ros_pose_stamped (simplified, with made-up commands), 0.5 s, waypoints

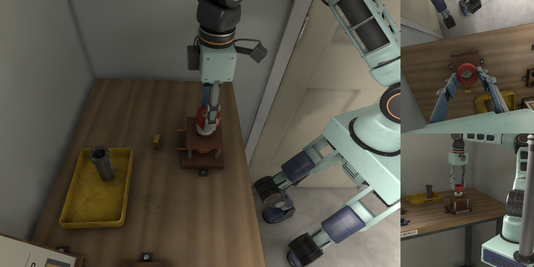R 504 -148 157, -1 1 -100, 26 97 1, 55. Camera 702 217 561, -29 -58 -76, -92 38 6
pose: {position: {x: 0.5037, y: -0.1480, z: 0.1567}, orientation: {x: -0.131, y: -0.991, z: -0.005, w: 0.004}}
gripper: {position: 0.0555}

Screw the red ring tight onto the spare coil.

pose: {position: {x: 0.5040, y: -0.1533, z: 0.1409}, orientation: {x: -0.127, y: -0.992, z: -0.001, w: 0.005}}
gripper: {position: 0.0493}
